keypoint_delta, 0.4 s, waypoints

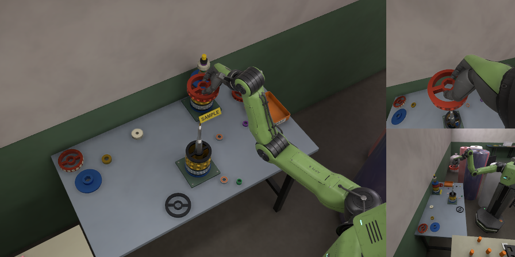R 56 1029 915, -59 81 3, 1 -3 100, 19, tips 15 24 124, 14 70 125, 7 45 63, -10 43 56. Base. Camera 1590, 1 81 58, 100 -2 0

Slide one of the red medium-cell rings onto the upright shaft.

R490645497508506523512508492t503522494i504480494m500500500r500500500 B500500500
